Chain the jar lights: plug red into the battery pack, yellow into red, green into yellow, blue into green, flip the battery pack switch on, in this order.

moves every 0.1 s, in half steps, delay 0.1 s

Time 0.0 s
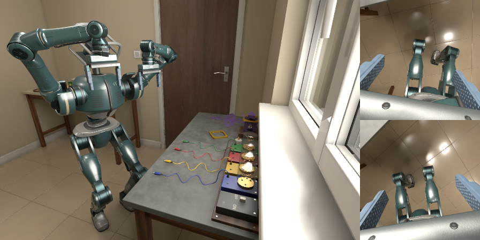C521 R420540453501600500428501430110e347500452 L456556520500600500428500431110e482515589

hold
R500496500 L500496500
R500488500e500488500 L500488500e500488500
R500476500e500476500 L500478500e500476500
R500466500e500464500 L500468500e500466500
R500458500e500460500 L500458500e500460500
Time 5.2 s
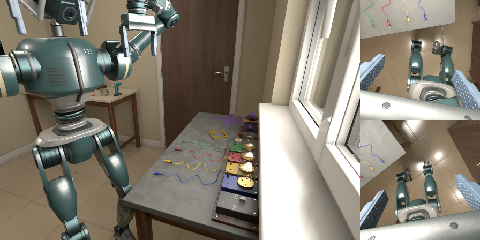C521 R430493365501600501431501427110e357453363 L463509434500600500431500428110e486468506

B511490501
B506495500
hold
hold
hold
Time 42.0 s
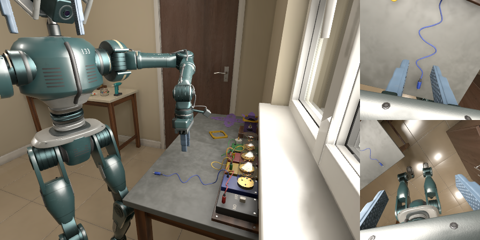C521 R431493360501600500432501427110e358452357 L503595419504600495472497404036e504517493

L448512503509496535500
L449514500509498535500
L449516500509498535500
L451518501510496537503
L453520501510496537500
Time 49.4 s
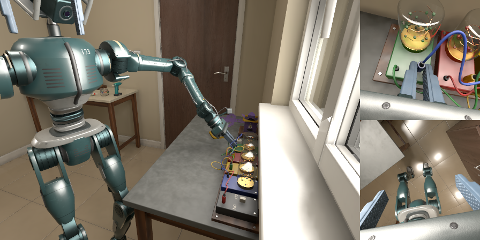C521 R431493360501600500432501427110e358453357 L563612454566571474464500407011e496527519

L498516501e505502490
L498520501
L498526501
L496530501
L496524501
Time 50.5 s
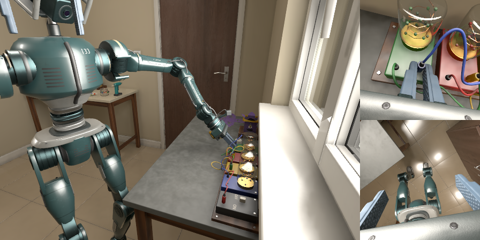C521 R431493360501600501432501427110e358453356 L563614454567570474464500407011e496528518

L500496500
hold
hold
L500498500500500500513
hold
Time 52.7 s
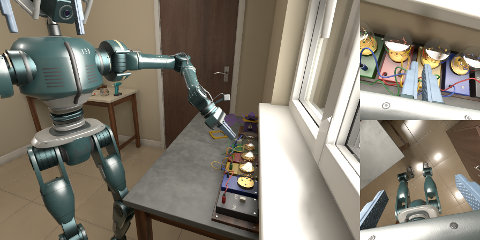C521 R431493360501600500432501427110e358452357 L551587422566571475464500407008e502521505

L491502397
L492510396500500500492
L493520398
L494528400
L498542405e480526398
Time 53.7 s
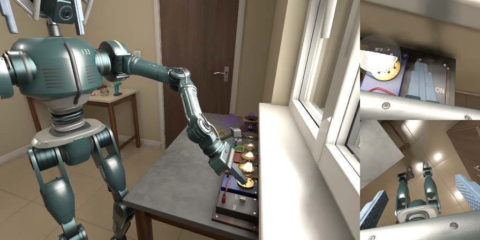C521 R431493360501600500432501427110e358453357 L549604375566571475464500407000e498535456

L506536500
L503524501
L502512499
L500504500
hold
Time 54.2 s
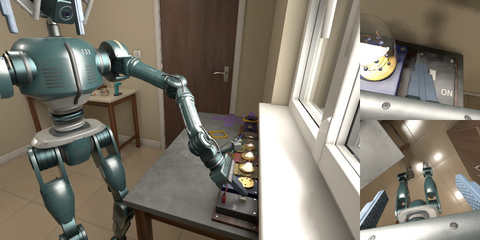C521 R431493360501600500432501427110e358453357 L550613374566571475464500407000e494541452

hold
hold
hold
L498500494
L495500487
L493500481e490498480
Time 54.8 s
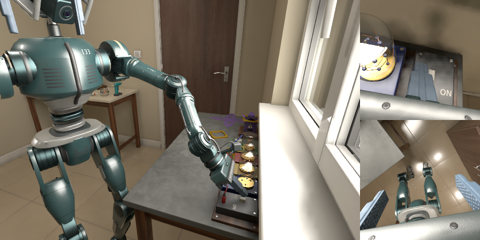C521 R431493360501600500432501427110e358453357 L550613373566571474464500407000e494541452

L493500481e490498478
L491500476e488500479
L491500476
L491500478
L493500481
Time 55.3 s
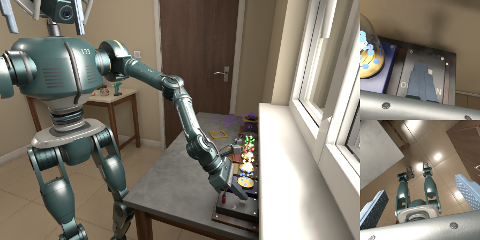C521 R431493360501600500432501427110e358453357 L548613369566571475464501407000e491541447

hold
hold
hold
L494480496
L493456505
L487430516
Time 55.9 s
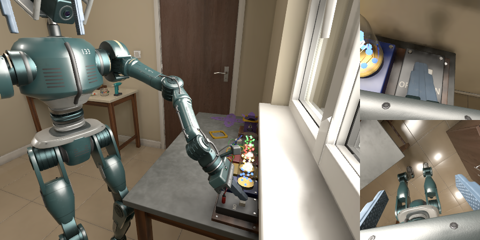C521 R431493360501600500432501427110e358453357 L548613369566571476465501407000e492540447

L478420532e540446555
L461420538
L444424538500500500515
L427430539
L420440537500498500530e515464539
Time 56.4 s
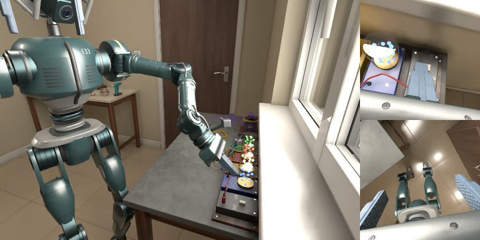C521 R431493360501600501432501427110e358453357 L539592376566571474463500407000e501528461

L420454533e509472524
L428470525500500500527e505482513
L441484520
L459492516
L479496508
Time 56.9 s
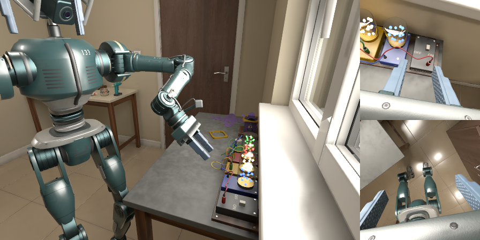C521 R431493360501600501432501427110e358453357 L519581384566570474463500407045e503522468

L494500502
hold
hold
hold
hold
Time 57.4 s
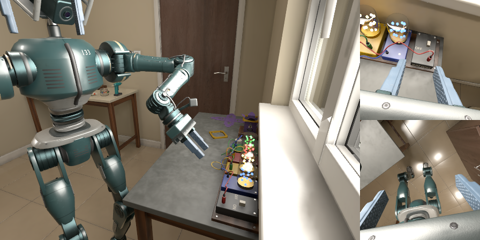C521 R431493360501600500432501427110e358453357 L517581385566570474463500407045e503522468

hold
hold
hold
hold
hold
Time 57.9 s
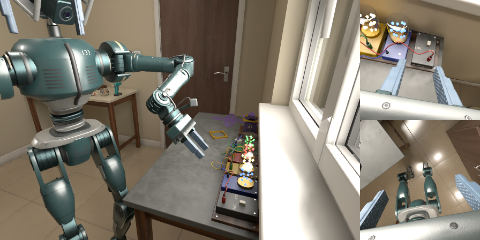C521 R431493360501600500432501427110e358453357 L517581385566571474463500407045e503522468

done
